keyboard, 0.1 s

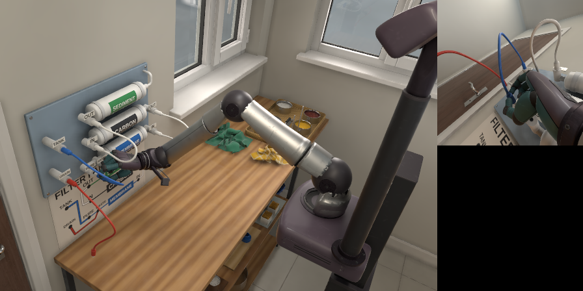R -306 785 910, -82 40 -41, -19 -86 -47, 3, tips 18 33 107, 18 58 109, 7 45 63, -10 43 56, -22 42 50. Camera 1108, 5 57 82, 100 -9 0

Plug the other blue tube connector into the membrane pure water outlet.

> a1 x3
